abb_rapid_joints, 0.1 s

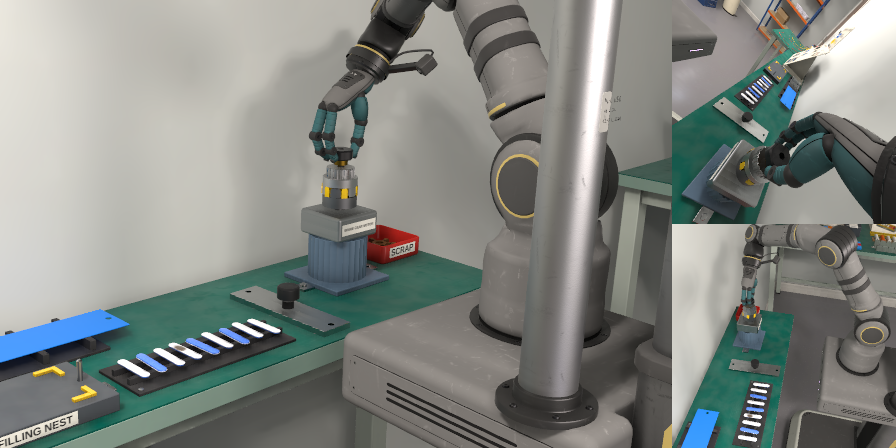R joints 2 30 -30 84 47 90 -125, 466 -82 989, -1 -1 -100, 9 100 -1, 27, tips 12 19 104, 20 58 105, 5 59 105. Torso joints 520. Base. Camera -483 821 1264, 70 -66 -28, -68 -73 3
MoveAbsJ [2.1,30.2,-30.5,83.8,46.9,90.5,-124.6], vmax, fine, tool0;
g_MoveTo 27.4;
Set_thumb [12.3,18.7,104.5];
Set_index [20.3,58.0,105.3];
Set_middle [5.4,59.4,105.5];
Set_torso [520.0];
Set_base [0.0,0.0,0.0];

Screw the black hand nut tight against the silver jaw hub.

MoveAbsJ [-5.2,16.6,-35.4,102.5,50.8,66.2,-101.6], vmax, fine, tool0;
g_MoveTo 12.4;
Set_thumb [14.8,39.1,98.7];
Set_index [19.0,50.0,103.1];
Set_middle [5.2,49.1,101.8];
